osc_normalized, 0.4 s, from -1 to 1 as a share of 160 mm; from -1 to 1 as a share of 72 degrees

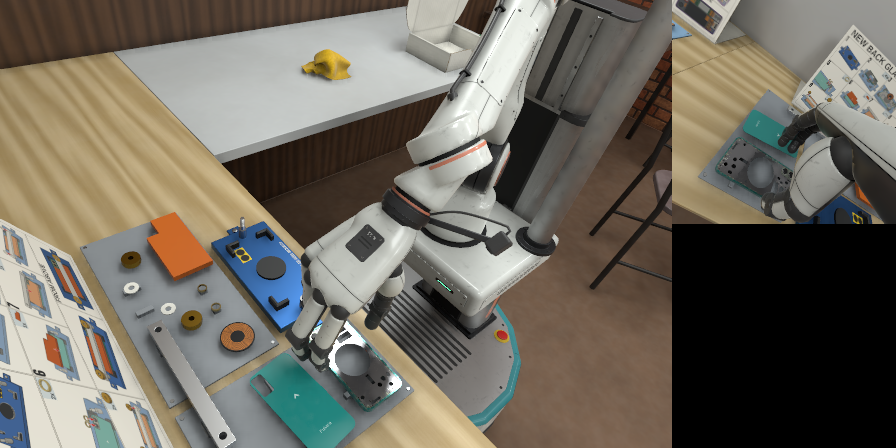R 534 156 62, 0 -1 -100, 100 -1 0, 81, tips 21 15 177, 34 117 178, 9 117 178, -14 57 94, -30 55 85. Base. Camera 837 396 616, -53 -52 -67, -77 63 12

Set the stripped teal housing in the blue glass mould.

[-0.003, 0.075, -0.051, 0.000, 0.000, 0.000, -0.18, 0.000, 0.000, 0.000, 0.000, 0.000, 0.000, 0.000, 0.000, 0.000, 0.000, 0.000, 0.000, 0.000, 0.000, 0.000, 0.000, 0.000, 0.000]
